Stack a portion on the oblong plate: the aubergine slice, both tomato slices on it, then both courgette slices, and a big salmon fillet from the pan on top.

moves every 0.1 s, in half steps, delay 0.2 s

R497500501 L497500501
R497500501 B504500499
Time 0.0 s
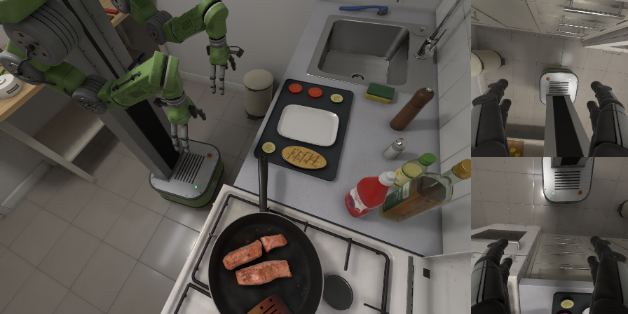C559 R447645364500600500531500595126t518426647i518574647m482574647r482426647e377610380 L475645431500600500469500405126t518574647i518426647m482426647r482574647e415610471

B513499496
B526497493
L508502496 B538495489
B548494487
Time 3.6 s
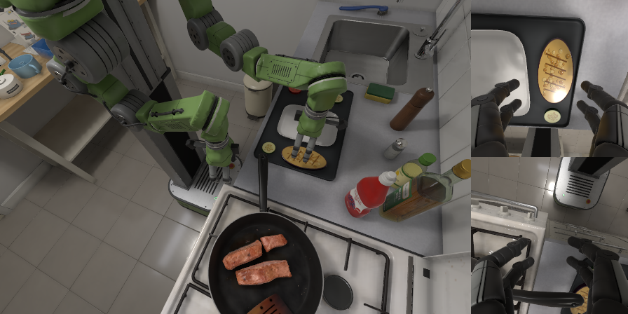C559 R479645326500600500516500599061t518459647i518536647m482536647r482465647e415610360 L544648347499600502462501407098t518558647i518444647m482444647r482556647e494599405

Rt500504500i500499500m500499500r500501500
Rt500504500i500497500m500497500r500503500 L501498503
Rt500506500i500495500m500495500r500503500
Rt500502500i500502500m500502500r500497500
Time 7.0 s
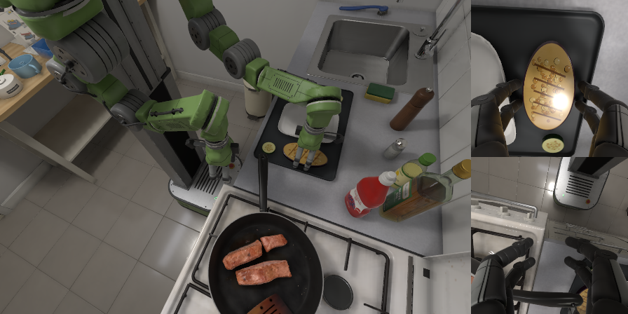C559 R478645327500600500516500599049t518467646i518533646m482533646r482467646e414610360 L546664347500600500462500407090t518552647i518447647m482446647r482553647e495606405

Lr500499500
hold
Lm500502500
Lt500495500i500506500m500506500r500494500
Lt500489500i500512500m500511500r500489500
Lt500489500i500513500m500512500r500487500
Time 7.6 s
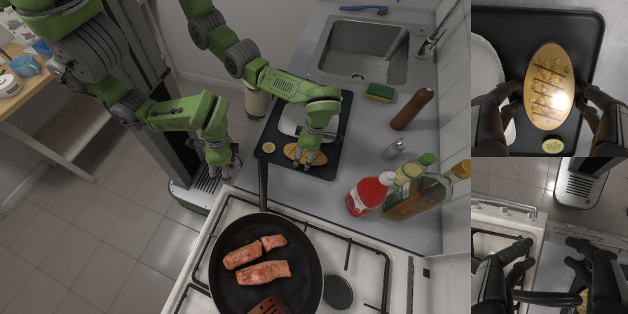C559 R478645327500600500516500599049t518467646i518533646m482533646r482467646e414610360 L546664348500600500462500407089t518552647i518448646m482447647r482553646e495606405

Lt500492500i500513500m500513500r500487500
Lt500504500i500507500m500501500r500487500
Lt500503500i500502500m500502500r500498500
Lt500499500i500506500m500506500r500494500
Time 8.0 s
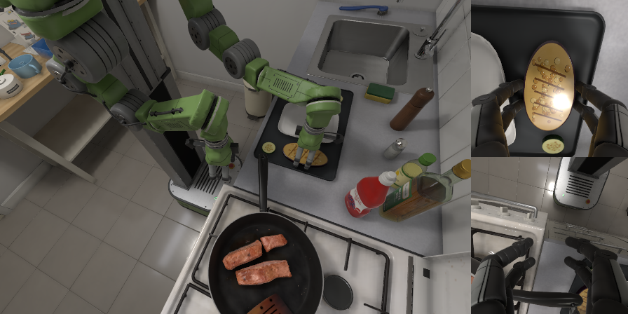C559 R478645327500600500516500599049t518467646i518533646m482533646r482467646e414610360 L546664348500600500462500407079t518547647i518452646m482451646r482548646e495606405

hold
hold
Li500507500m500507500r500493500
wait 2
L499482504t500497500
L499458508
L507434530
L514430560500498500500
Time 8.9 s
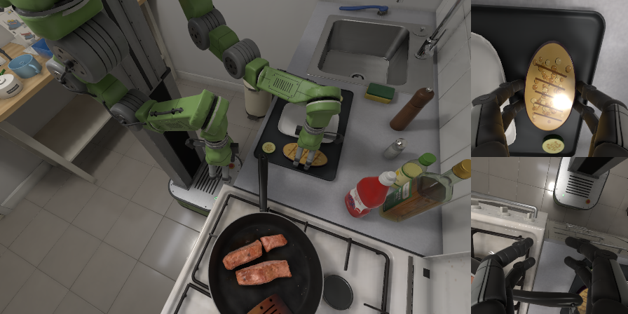C559 R478645327500600500516500599049t518467646i518533646m482533646r482467646e414610360 L546664348500600500462500407079t518549647i518453646m482452646r482548646e495606405

L521452589
L526478610500498500500
L527498619502496501500
L529506613
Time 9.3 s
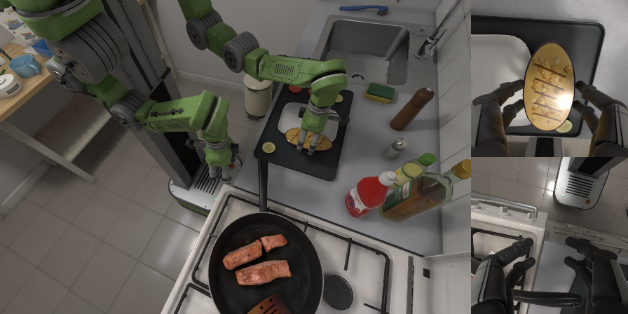C559 R478645327500600500516500599049t518467646i518533646m482533646r482467646e414610360 L549652358500600499463500407079t518549647i518454646m482452646r482548646e494604411

L523520588
L516530560
L506524532
L502510513
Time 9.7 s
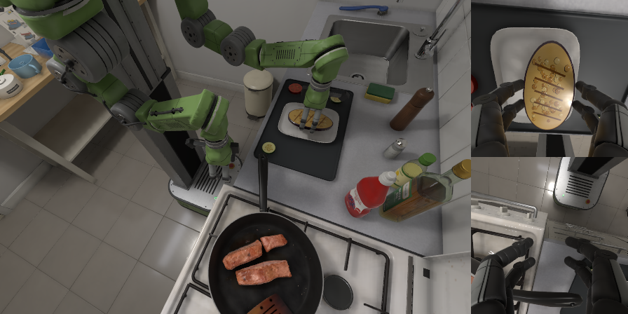C559 R478645327500600500516500599049t518467646i518533646m482533646r482467646e414610360 L554653379500600499465499406079t518549647i518454646m482452646r482548646e492607423

L499500504500498500500
hold
hold
hold
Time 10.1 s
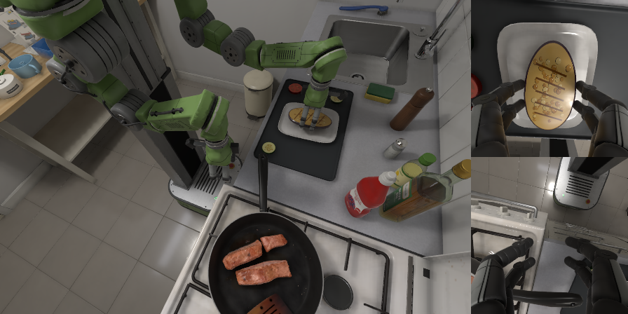C559 R478645327500600500516500599049t518467646i518533646m482533646r482467646e414610360 L555657383500600500465500406079t518549647i518454646m482452646r482548646e492609425

L503510503
L506522506
L504528506
L503524505
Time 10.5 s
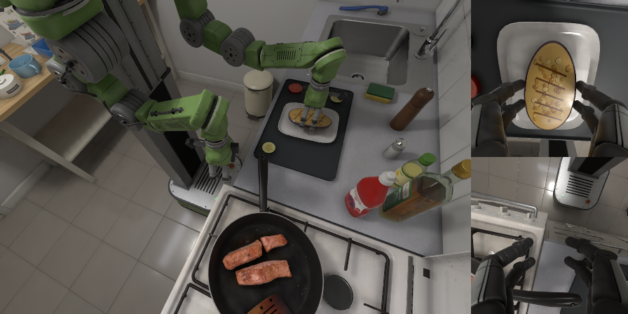C559 R478645327500600500516500599049t518467646i518533646m482533646r482467646e414610360 L556658384500600500465500406079t518549647i518454646m482452646r482548646e492609425

L499514502
hold
L497498501
hold
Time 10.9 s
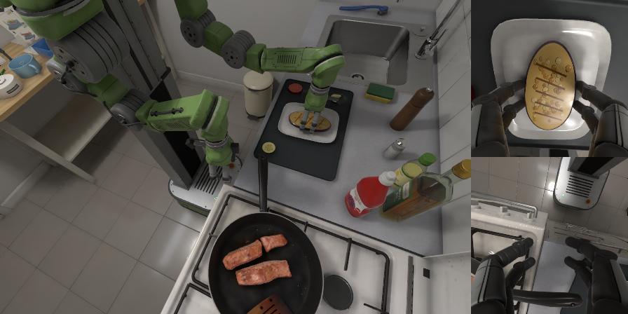C559 R478645327500600500516500599049t518467646i518533646m482533646r482467646e414610360 L556663384500600500465500406079t518549647i518454646m482452646r482548646e492611426

hold
Lt500499500i500502501m500503501r500496501
Lt500504500i500496501m500497501r500503501
L499494502t500507500i500491500m500493500r500507500
L497488501t500507500i500491500m500493500r500508500
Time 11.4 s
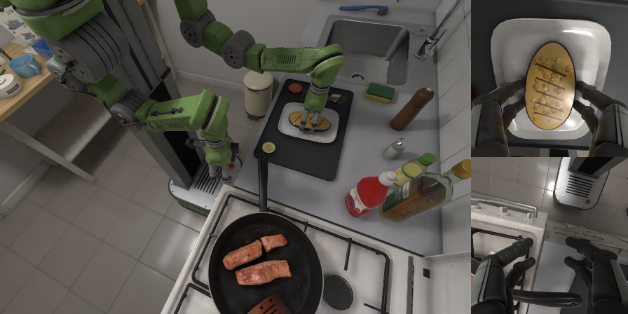C559 R478645327500600500516500599049t518467646i518533646m482533646r482467646e414610360 L556663384500600500465500406080t518549647i518453646m482452646r482548646e492611426

L498474506t500504500
L496462513i500497500m500498500r500503500
L494458538500490500500
L490464562500478500500
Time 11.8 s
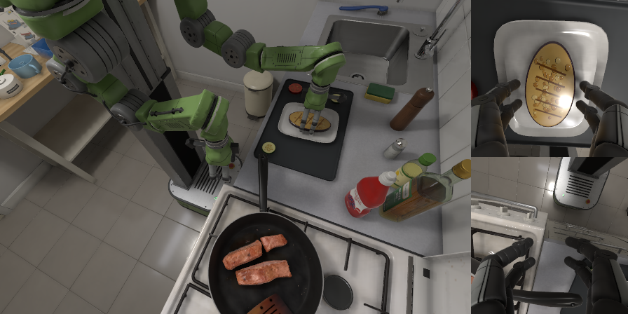C559 R478645327500600500516500599049t518467646i518533646m482533646r482467646e414610360 L556660385500600500465500406095t518556647i518445647m482445647r482555647e492610426

L488478574500470500500
L488490574502466501500
L489498570501464503500
L491500564501464503500
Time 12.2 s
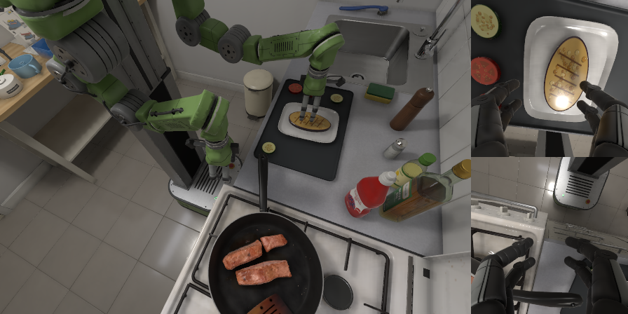C559 R478645327500600500516500599049t518467646i518533646m482533646r482467646e414610360 L555653395501600499477499403096t518556647i518444647m482444647r482556647e489609431

L490500562502464501500
L490500562502464501500
L490500562502464501500
L489500564500464500500
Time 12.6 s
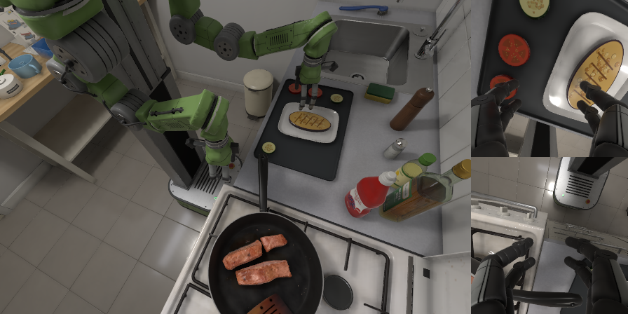C559 R478645327500600500516500599049t518467646i518533646m482533646r482467646e415610360 L553653408500600499502499400096t518556647i518444647m482444647r482556647e484611438

L489500570500464500500
L488500574502466501500
L488502568502472501500
L490504556502482501500
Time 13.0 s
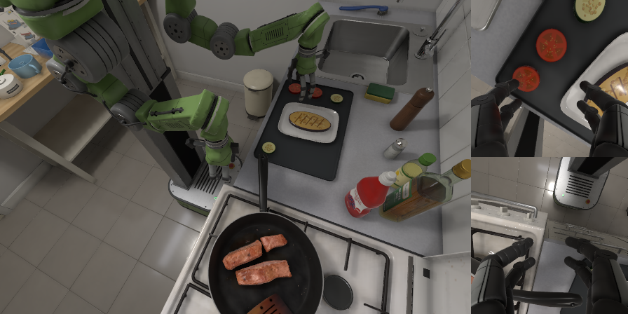C559 R478645327500600500516500599049t518467646i518533646m482533646r482467646e415610360 L551653421500600499528499404096t518556647i518444647m482444647r482556647e479613443

L495504534
L497502514502498501500
hold
L497498501
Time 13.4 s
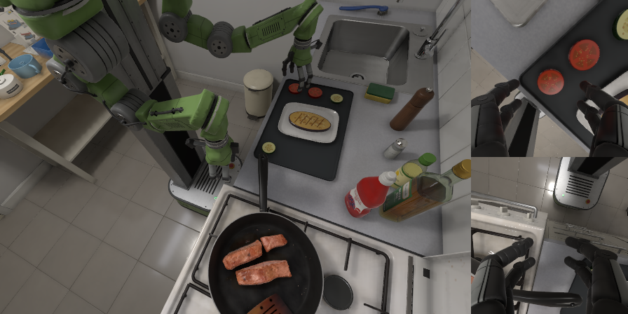C559 R478645327500600500516500599049t518467646i518533646m482533646r482467646e415610360 L549654433500600500541500409096t518556647i518444647m482444647r482556647e476613446

hold
hold
hold
hold
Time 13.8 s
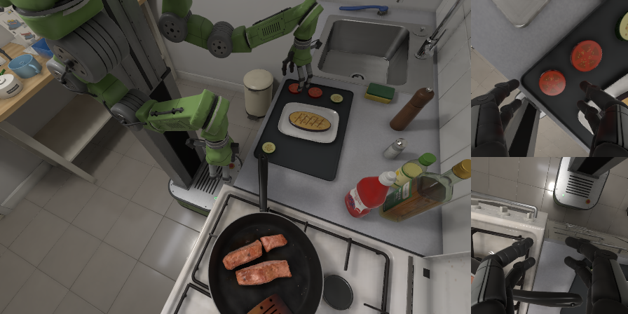C559 R478645327500600500516500599049t518467646i518533646m482533646r482467646e415610360 L549654433500600500541500409096t518556647i518444647m482444647r482556647e476613446

hold
L499500497
hold
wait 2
L501504498500502500500t500493500i500505500m500505500r500495500
